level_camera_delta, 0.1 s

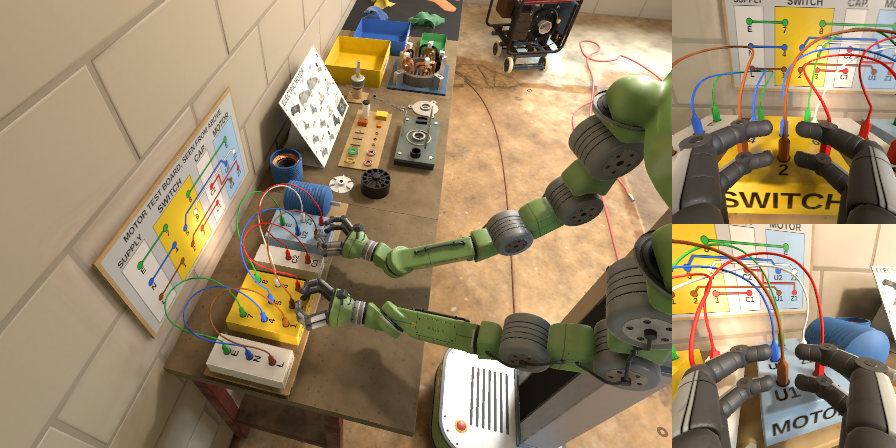R -57 940 775, -88 1 48, 48 0 88, 21, tips 19 -19 131, 18 19 131, -18 19 131, -18 -19 131. L -114 938 538, -97 1 24, 24 0 97, 22, tips 18 19 131, 18 -19 130, -18 -19 130, -18 19 130. Base. Camera 1042, -1 76 65, 100 1 0

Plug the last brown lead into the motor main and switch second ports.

R530490488500500500499t500500500i500500500m500500500r500500500 L531490488500500500499t500500500i500500500m500500500r500500500 B500500500
